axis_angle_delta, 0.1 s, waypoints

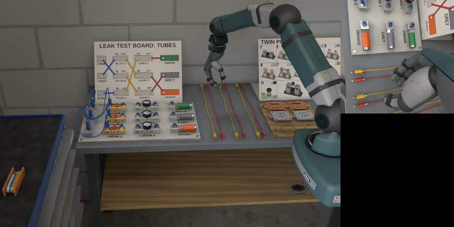R 324 -486 1017, -41 44 -80, 55 -59 -60, 26, tips 15 26 124, 23 67 126, 7 67 125. Base. Camera 625 1038 1797, -5 -85 -52, -100 6 0

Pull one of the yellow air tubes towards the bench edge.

position: 0.0 0.0 -5.9; rotation: 0.34 -0.91 0.24 0.1; gripper: 2.5; thumb: 0.0 0.1 0.1
base: 0.0 0.0 0.0
